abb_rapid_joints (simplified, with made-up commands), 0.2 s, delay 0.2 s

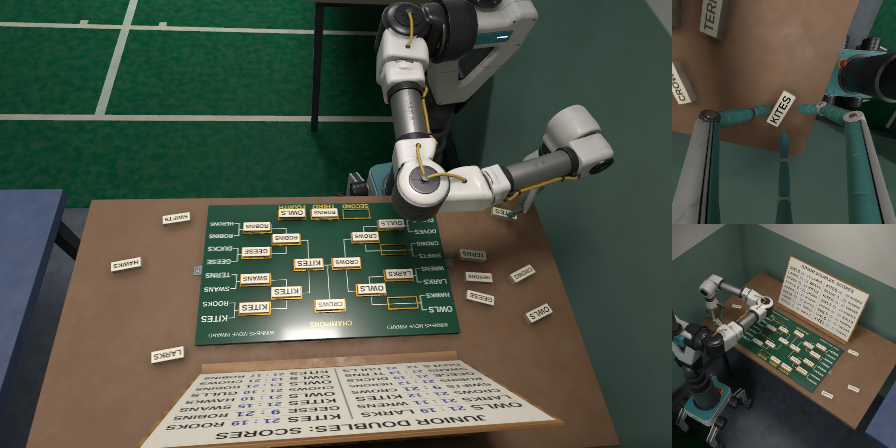R joints 87 15 -83 111 -98 98 120, 375 68 847, 0 0 -100, -90 44 0, 49, tips 0 -30 199, 27 16 199, -27 16 199. Torso joints 271. Base. Camera 825 -595 1743, -47 18 -87, 24 97 8
MoveAbsJ [86.7,15.5,-83.3,110.9,-97.5,97.5,120.5], v10, fine, tool0;
g_MoveTo 48.7;
Set_thumb [0.0,-30.1,199.2];
Set_index [26.8,15.7,199.3];
Set_middle [-26.8,15.8,199.0];
Set_torso [271.0];
Set_base [0.0,0.0,0.0];

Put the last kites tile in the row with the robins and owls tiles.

MoveAbsJ [85.3,15.9,-84.5,110.7,-99.3,96.4,119.9], v30, fine, tool0;
g_MoveTo 48.6;
Set_thumb [0.0,-30.0,199.2];
Set_index [27.1,15.8,199.2];
Set_middle [-26.6,15.8,199.0];
Set_base [-0.1,0.1,0.0];
